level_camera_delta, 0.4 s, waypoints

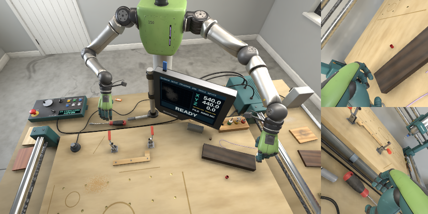R -309 807 572, -14 99 -7, 12 -5 -99, 46, tips 15 16 124, 21 77 125, 4 77 125, -12 78 122, -27 80 110. L 450 750 304, 10 99 1, 30 -4 95, 28, tips 16 -16 108, 16 -74 108, 6 -43 74, -9 -40 66, -21 -39 60. Camera 884, -1 79 61, 100 1 0

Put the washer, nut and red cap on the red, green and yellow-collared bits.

R490450545501500498501t500500500i500501500m500500500r500500500l500499500 L550524514495502496492t500494498i500504499m500500500r500500500l500500500
